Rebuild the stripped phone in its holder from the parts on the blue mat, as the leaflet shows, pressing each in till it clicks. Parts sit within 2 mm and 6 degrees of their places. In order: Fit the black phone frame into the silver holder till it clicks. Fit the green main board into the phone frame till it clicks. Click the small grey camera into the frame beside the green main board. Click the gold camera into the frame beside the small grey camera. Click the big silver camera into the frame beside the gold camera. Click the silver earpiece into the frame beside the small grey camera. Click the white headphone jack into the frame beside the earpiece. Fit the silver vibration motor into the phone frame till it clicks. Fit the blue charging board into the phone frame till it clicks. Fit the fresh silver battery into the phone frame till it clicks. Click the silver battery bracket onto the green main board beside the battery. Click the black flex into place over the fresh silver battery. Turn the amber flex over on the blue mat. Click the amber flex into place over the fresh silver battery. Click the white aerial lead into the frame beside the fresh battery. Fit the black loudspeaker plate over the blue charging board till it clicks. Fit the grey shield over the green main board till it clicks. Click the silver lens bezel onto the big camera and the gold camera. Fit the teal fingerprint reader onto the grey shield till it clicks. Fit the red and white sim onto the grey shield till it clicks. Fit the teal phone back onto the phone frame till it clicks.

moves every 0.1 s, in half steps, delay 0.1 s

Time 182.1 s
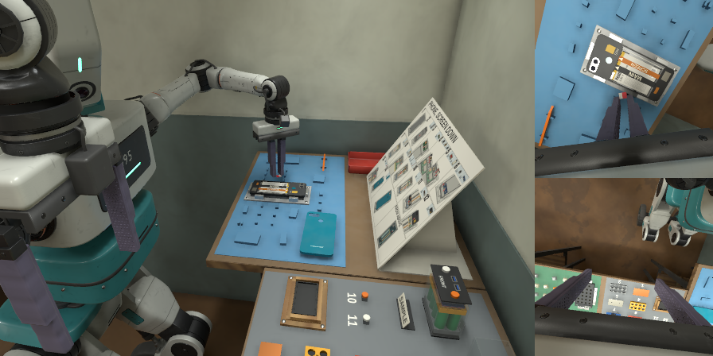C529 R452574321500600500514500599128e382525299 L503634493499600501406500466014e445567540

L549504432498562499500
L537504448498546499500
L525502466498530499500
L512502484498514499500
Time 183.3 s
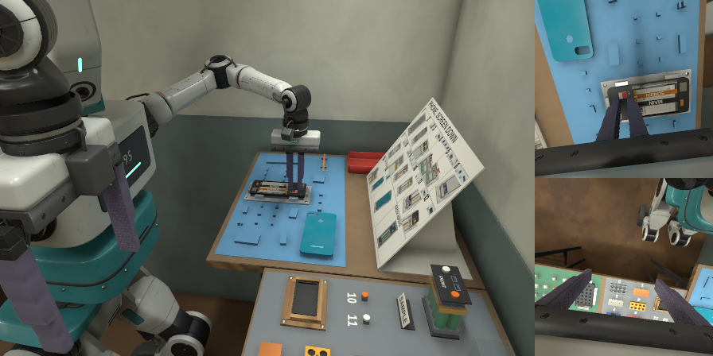C529 R452574321500600500514500599128e382525299 L515636476500600500401500517015e461563528

L500498497
L499496487
L496494478
L497496483
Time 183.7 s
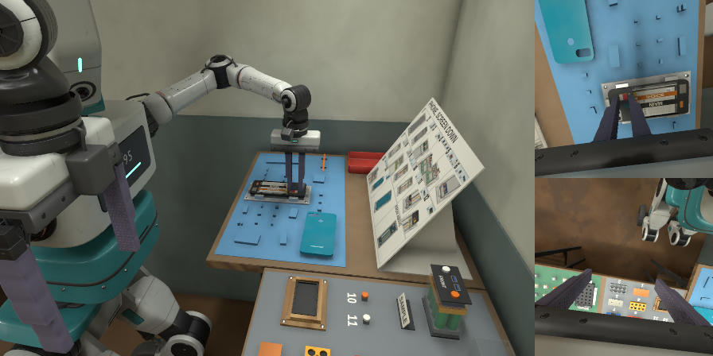C529 R452574321500600500514500599128e382525299 L514636473500600500401500517019e462562527

L499498494
hold
L500500500500500500497
hold
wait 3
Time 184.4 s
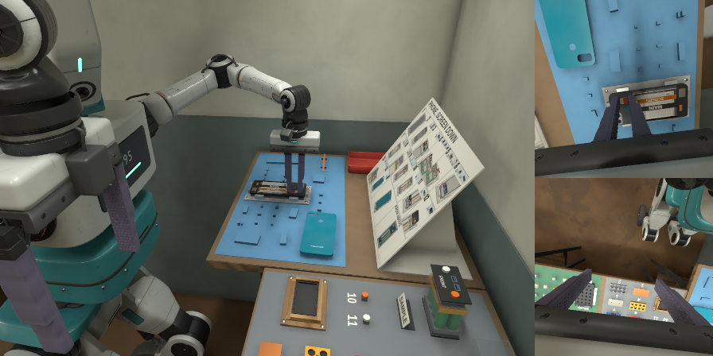C529 R452574321500600500514500599128e382525299 L514635472500600500401500517016e462562527

L500500500500500500497
hold
L500500500500500500497
hold
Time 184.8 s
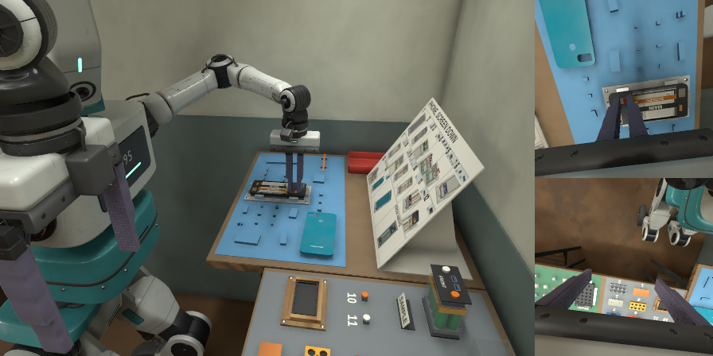C529 R452574321500600500514500599128e382525299 L514635472500600500401500517013e462562527

L500500500500500500497
hold
L500500500500500500497
hold
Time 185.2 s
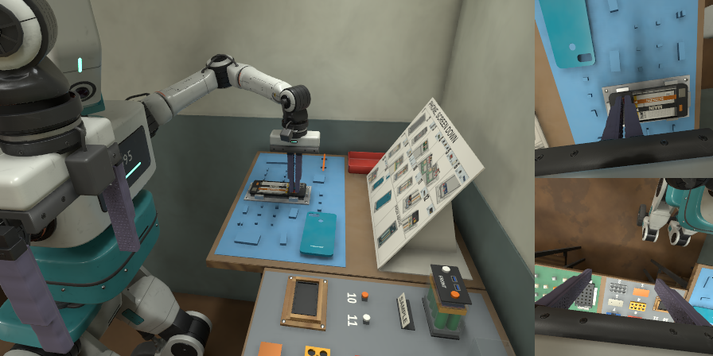C529 R452574321500600500514500599128e382525299 L514635472500600500401500517005e462562527

hold
hold
L500504500
L500508500
L500512500
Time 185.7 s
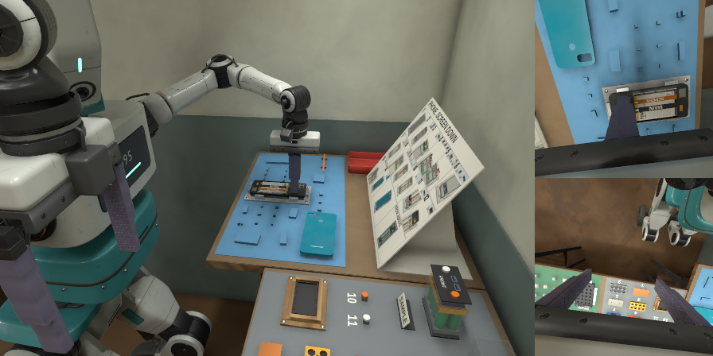C529 R452574321500600500514500599128e382525299 L514636472500600500401500517000e462562527

L500512500
hold
hold
L500500500
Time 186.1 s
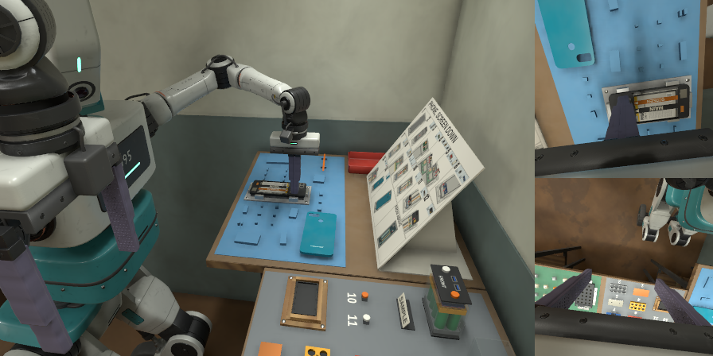C529 R452574321500600500514500599128e382525299 L514636472500600500401500517000e462562527

L500490497500500500540
L504484484500500500540e509484487
L510486465500502500540
L519490442500502500540
